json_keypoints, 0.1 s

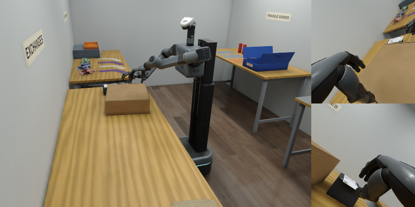R 566 -321 117, 79 1 -62, 62 -2 79, 26, tips 17 25 123, 25 68 124, 6 68 125, -14 68 121. L 545 159 281, 20 -16 -97, -79 56 -26, 70, tips 17 -4 124, 27 -90 125, 6 -90 125, -16 -90 121. Base. Camera 899 1868 860, -26 -87 -41, -96 28 1
{"right": {"points": [472.0, -322.1, 191.1, 552.2, -320.4, 99.0, 580.6, -321.1, 135.2], "thumb": [17.0, 25.3, 123.5], "index": [25.4, 67.6, 124.4], "middle": [5.6, 68.1, 124.9], "ring": [-14.5, 67.9, 121.0]}, "left": {"points": [520.9, 179.0, 396.7, 509.7, 184.3, 269.2, 580.5, 134.3, 292.4], "thumb": [17.0, -3.7, 123.8], "index": [27.5, -89.8, 124.7], "middle": [5.6, -90.2, 124.6], "ring": [-16.5, -90.3, 121.3]}, "base": [0.0, 0.0, 0.000]}

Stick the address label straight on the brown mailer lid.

{"right": {"points": [487.6, -320.7, 175.6, 570.5, -319.6, 86.4, 595.9, -320.0, 119.9], "thumb": [17.0, 27.3, 123.5], "index": [25.4, 67.6, 125.4], "middle": [5.6, 67.1, 124.9], "ring": [-14.5, 67.0, 121.0]}, "left": {"points": [521.7, 179.0, 396.2, 510.3, 184.5, 268.7, 581.3, 134.3, 291.9], "thumb": [16.7, -3.3, 123.8], "index": [27.4, -90.1, 124.7], "ring": [-16.7, -90.0, 121.3]}}
